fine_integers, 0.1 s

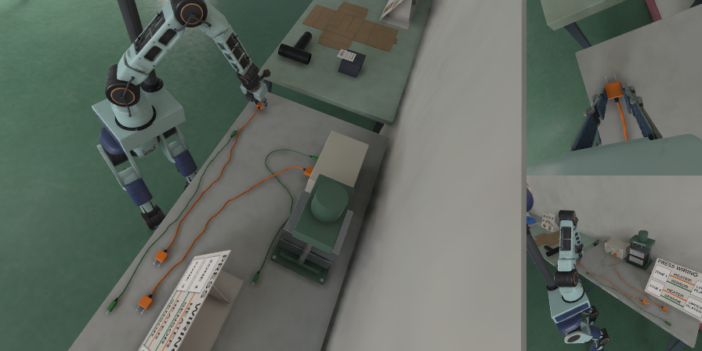R 165 519 44, -13 40 -91, 95 31 0, 33. Base. Camera 923 -224 1071, -37 40 -84, 66 74 6
16494,51888,4446,-16197,-22450,-3624,3261,0,0,0

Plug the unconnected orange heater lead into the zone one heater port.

19581,52288,6328,-18746,-20764,-4097,0,15,8,-2
